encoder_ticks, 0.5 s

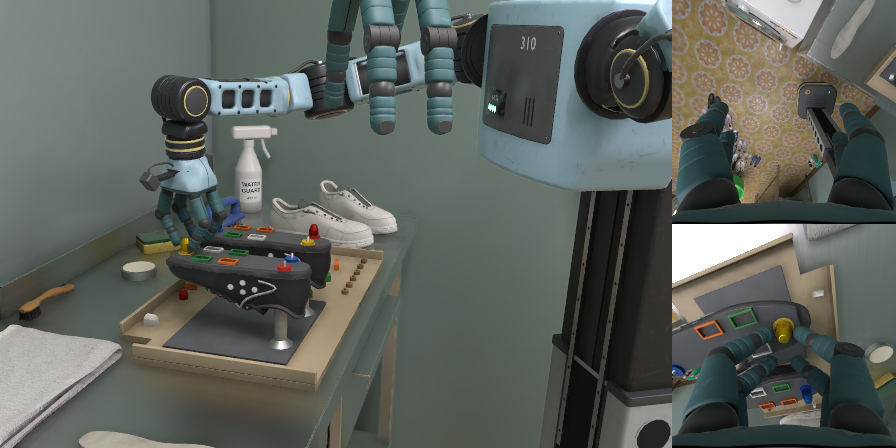R joints 67 33 -69 75 69 -97 82, 546 -213 1077, -5 -6 -100, 71 -70 1, 19, tips 19 -17 131, 19 18 131, -19 15 130, -19 -16 130. L joints -10 128 20 93 -52 93 -75, 430 389 1361, 0 0 -100, 0 -100 0, 112, tips 19 66 131, 19 -66 131, -19 -66 131, -19 66 131. Torso joints 889. Base. Camera 574 853 1413, -23 -93 -28, -97 23 3
2816,2428,1261,2902,2832,942,2982,19,19,-17,131,19,18,131,-19,15,130,-19,-16,130,1930,3508,2278,3110,1456,3111,1196,112,19,66,131,19,-66,131,-19,-66,131,-19,66,131,889,0,0,2048

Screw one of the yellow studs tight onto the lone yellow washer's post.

2855,2443,1200,2907,2833,1015,2179,19,19,-18,131,19,18,131,-19,17,131,-19,-17,130,1929,3508,2278,3109,1456,3111,1196,112,19,66,131,19,-66,131,-19,-66,131,-19,66,131,889,0,0,2048
